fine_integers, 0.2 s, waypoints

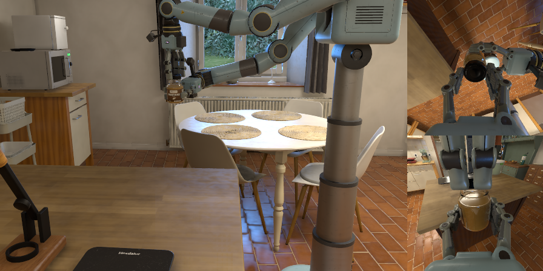R 626 70 214, 40 90 -16, 92 -40 3, 57. L 624 71 281, -2 -10 -99, -44 -89 10, 48. Camera 397 1395 412, 9 -96 -25, -100 -9 0
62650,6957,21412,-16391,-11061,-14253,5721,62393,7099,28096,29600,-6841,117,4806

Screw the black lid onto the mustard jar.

62614,6968,21476,-16380,-11057,-14263,4398,62356,7089,27738,29601,-6840,121,3824
